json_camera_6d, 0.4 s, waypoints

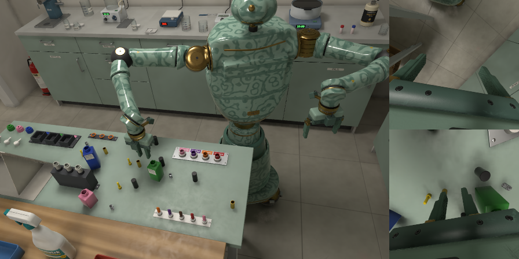R -218 109 1189, 9 71 70, 94 18 -30, 30. L 504 12 1103, 9 72 69, 99 -15 2, 110. Base. Camera 952, -9 -72 -69
{"right": {"position": [-0.218, 0.109, 1.189], "rotation": [0.341, -0.680, 0.649, 0.936, 0.179, -0.304], "gripper": 0.030}, "left": {"position": [0.504, 0.012, 1.103], "rotation": [-0.122, -0.682, 0.721, 0.988, -0.153, 0.023], "gripper": 0.110}, "base": [0.000, 0.000, 0.000]}

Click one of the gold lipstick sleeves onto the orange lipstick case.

{"right": {"position": [-0.253, 0.126, 1.198], "rotation": [0.357, -0.677, 0.643, 0.930, 0.191, -0.315], "gripper": 0.030}, "left": {"position": [0.503, 0.012, 1.103], "rotation": [-0.122, -0.682, 0.721, 0.988, -0.153, 0.023], "gripper": 0.110}, "base": [0.000, 0.000, 0.000]}
